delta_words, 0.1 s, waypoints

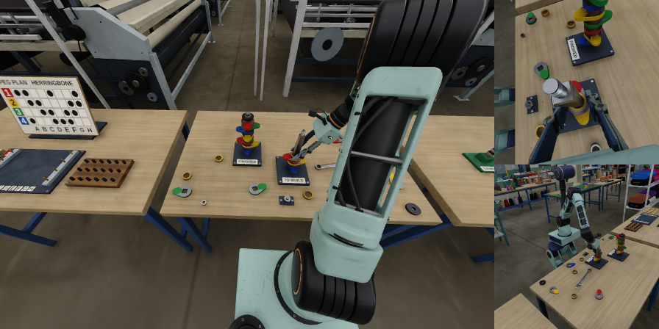R 212 524 481, -50 87 2, 4 0 100, 41. Base. Camera 1488, 0 78 62, 100 0 0

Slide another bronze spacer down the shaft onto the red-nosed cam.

R down 1 tipaway 0 open 17 B500500500
